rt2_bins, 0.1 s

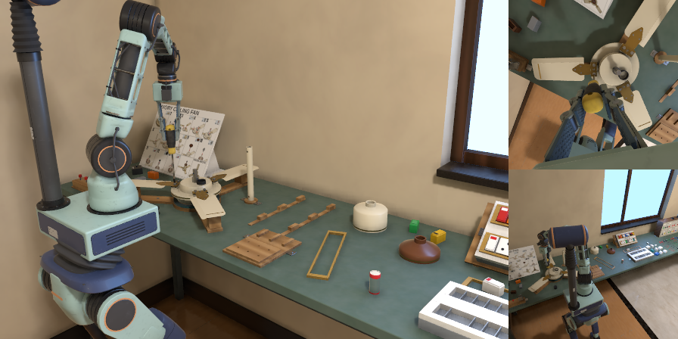R 403 211 262, -1 2 -100, 71 -71 -2, 31. Base. Camera -651 -1167 689, 69 65 -31, 67 -74 -3

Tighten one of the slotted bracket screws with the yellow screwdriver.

0 129 128 128 128 128 172 215 128 128 128
